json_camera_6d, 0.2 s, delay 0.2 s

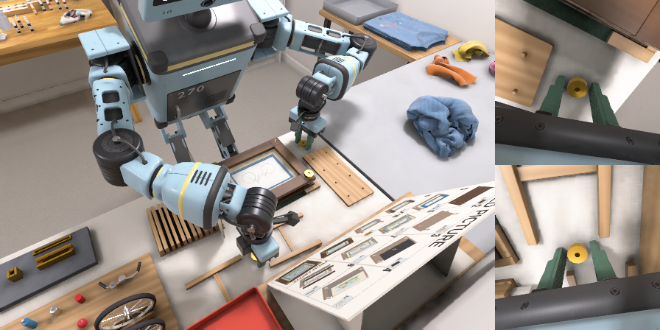R 22 226 728, 1 66 75, 52 64 -57, 36. L 189 -75 989, 2 65 76, -67 -55 50, 35. Base. Camera 706, -1 -66 -75
{"right": {"position": [0.022, 0.226, 0.728], "rotation": [0.852, -0.403, 0.335, 0.524, 0.637, -0.566], "gripper": 0.036}, "left": {"position": [0.189, -0.075, 0.989], "rotation": [-0.743, 0.516, -0.427, -0.669, -0.552, 0.497], "gripper": 0.035}, "base": [0.000, 0.000, 0.000]}

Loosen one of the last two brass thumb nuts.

{"right": {"position": [0.018, 0.187, 0.694], "rotation": [0.990, -0.115, 0.081, 0.140, 0.747, -0.650], "gripper": 0.036}, "left": {"position": [0.189, -0.099, 0.960], "rotation": [-0.942, 0.262, -0.211, -0.336, -0.706, 0.624], "gripper": 0.035}, "base": [0.000, 0.000, 0.000]}
